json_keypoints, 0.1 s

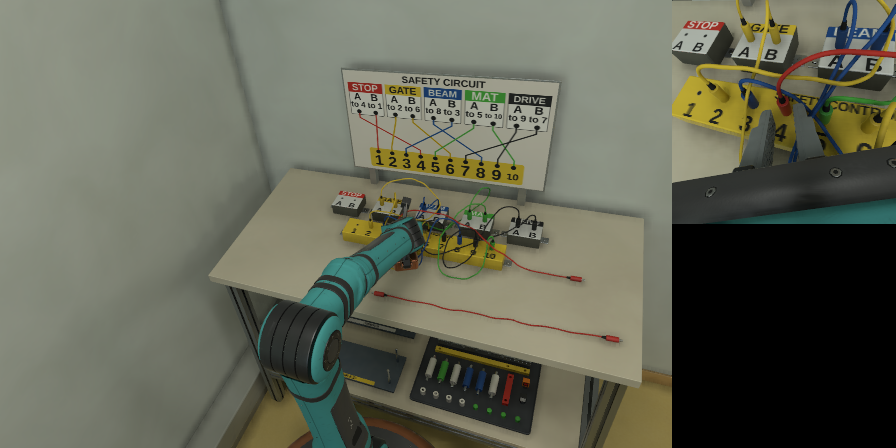R 657 65 78, 72 33 -61, 42 -91 0, 21. Base. Camera -440 -353 1150, 66 38 -66, 39 -91 -14
{"arm": {"points": [571.1, 24.8, 151.0, 648.6, 83.1, 77.6, 665.7, 46.4, 77.6]}, "base": [0.0, 0.0, 0.000]}

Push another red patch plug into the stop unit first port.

{"arm": {"points": [548.2, 14.0, 186.2, 625.7, 72.2, 112.6, 642.8, 35.4, 112.6]}, "base": [0.1, 0.1, 0.000]}
